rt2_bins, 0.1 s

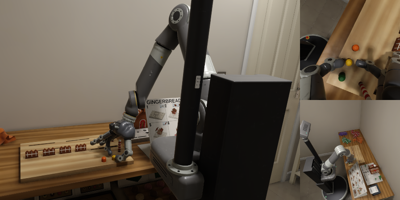R 390 248 33, -10 37 -92, 88 47 10, 29, tips 0 -27 157, 30 122 159, 0 26 160, -30 124 157. Base. Camera -630 497 594, 90 -36 -26, -35 -93 7

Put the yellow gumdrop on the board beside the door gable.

0 128 128 128 128 128 128 209 128 130 128 128 128 128 128 126 128 128 128 128 128 128 128
